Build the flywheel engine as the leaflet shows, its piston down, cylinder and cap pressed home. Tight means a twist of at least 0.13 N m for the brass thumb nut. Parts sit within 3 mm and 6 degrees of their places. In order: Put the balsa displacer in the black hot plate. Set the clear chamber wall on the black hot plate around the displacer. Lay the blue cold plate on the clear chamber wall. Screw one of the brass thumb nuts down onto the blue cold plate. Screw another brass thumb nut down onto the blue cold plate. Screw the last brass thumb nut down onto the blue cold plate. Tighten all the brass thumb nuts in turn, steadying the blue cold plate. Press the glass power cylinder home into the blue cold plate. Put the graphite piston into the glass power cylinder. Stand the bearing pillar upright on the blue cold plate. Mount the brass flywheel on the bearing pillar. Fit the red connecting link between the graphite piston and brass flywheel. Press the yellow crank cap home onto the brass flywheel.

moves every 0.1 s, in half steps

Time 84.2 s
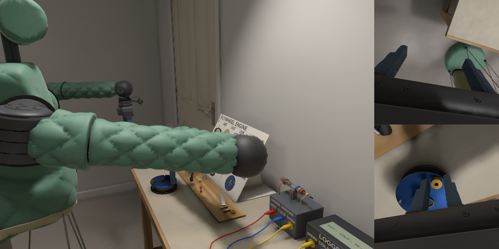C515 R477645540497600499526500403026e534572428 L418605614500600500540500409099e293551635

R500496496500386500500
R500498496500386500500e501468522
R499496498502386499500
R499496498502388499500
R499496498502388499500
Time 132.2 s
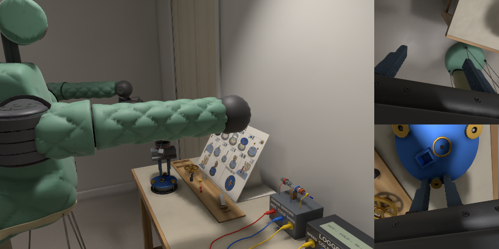C515 R467645559499600500403500477026e529550455 L418605614500600500540500409099e293551635

R498496496
hold
hold
R499498498500520500474
R499498498500544500500e494506511
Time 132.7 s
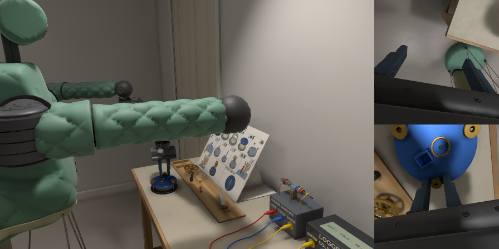C515 R467645559500600500401500487018e529551455 L418605614500600500540500408099e293551635

R499498498500572500500
R499496498500594500500
R498496496500604500500
R498496496500606500500
R498496496500610500500
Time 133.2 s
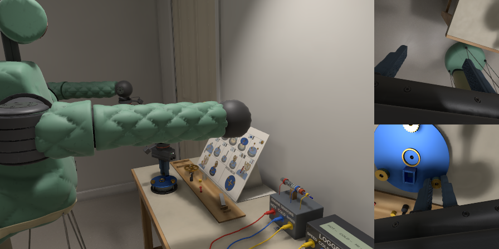C515 R467645559500600500428500570017e529554454 L418605614500600500540500408099e293550635

R498496496500606500500
R498496496500608500500
R498496496500610500500
R499496498500608500500e497522504
R499496498500608500500
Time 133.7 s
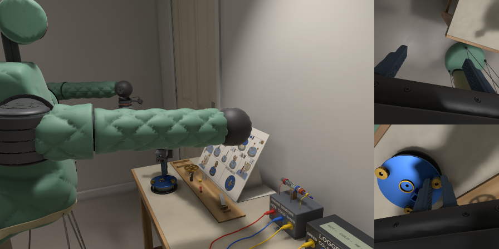C515 R467645559500600500522500597017e529559453 L418605614500600500540500408099e293551635

R499496498500606500500
R499496498502606499500
R499496498502608499500
R499496498500610500500
R498496496500612500500
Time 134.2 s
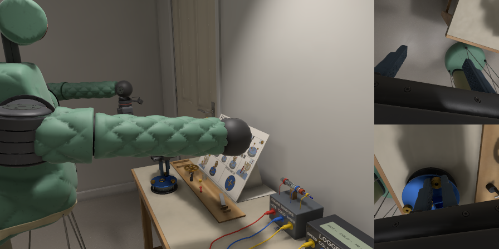C515 R467645559500600499595500532017e529566451 L418605614500600500540500408099e293551635

R498496496500610500500
R496498497502610499500
R497498499502614499500
R497496499500614500500
R497496499501614502500e491534500
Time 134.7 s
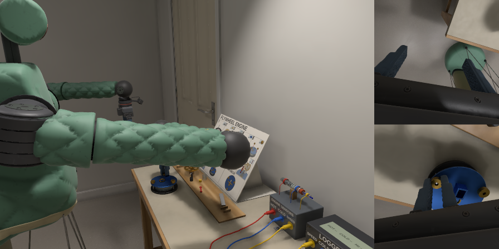C515 R468645559500600499575499434017e528576449 L418605614500600500540500408099e293551635

R497498499501612502500
R496498497500614500500
R498498496500614500500
R498498496500614500500
R499498498500614500500
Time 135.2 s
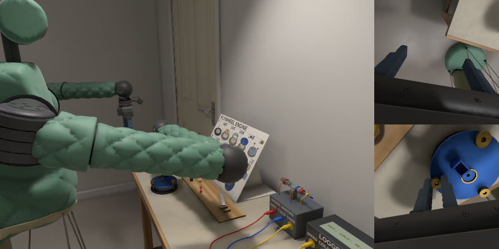C515 R467645559500600500478500402017e525586447 L418605614500600500540500409099e293551635

R499498498500600500500
R497498499502556499500
R496498497502516499500
hold
hold
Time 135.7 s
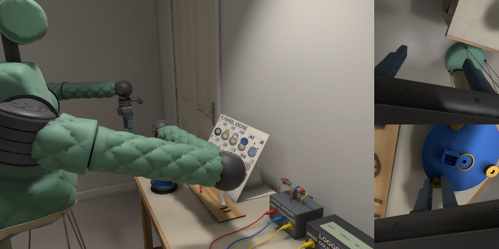C515 R467645559500600500445500417017e524591446 L418605614500600500540500408099e293551635

R498498496501480502510 L498496496500500500460
R498498496501456502509 L498496496500500500460
R498496496500426500500 L499496498500500500460
R499496498500402500500 L499496498500500500460
R500496500500392500500 L498498496500500500460
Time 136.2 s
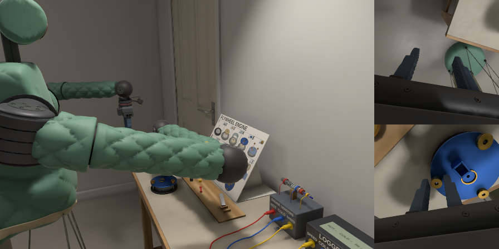C515 R467645559499600500503500400026e525586447 L418605614500600500540500409059e293551635

R499498498500390500500e509454515 L498498496500500500460
R499496498502388499500 L499496498502500499460
R498496496500390500500 L499496498502500499468
R498496496500424500500
R499496498500466500500
